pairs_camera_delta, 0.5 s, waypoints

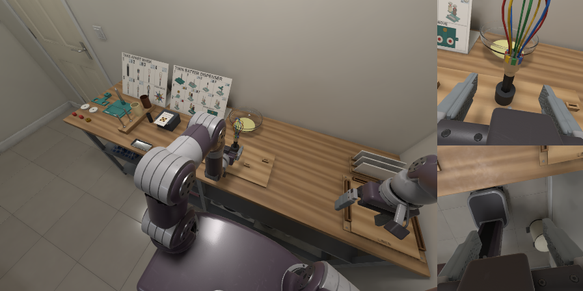R 403 193 477, 0 62 79, 91 32 -25, 94. L 68 2 846, 38 -47 79, 91 32 -25, 94. Base. Head 24 52. Camera 807, 0 -61 -79

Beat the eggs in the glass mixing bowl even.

done
